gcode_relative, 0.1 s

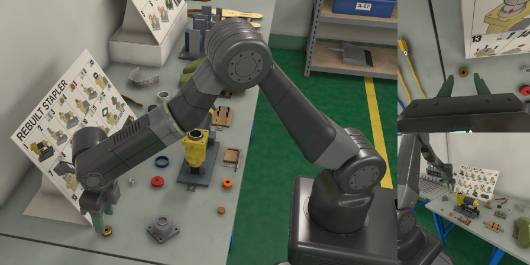R 619 183 849, 0 0 -100, 0 -100 0, 47. Base. Camera 261 821 1673, 15 -77 -62, -98 -20 1

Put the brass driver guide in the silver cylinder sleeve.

G91 G1 X0.6 Y-0.2 Z-8.9
